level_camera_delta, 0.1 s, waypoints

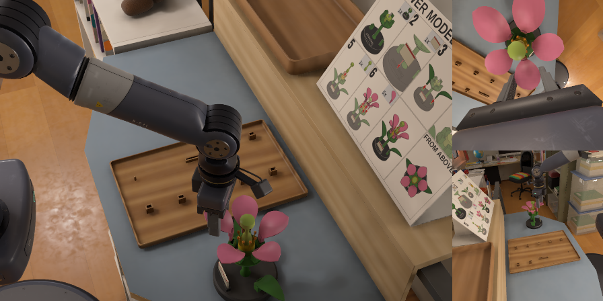R -15 911 687, -1 100 0, -26 0 -96, 49. Base. Camera 1098, 0 73 68, 100 0 0

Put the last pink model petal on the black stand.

R501505500500499500490 B500500500
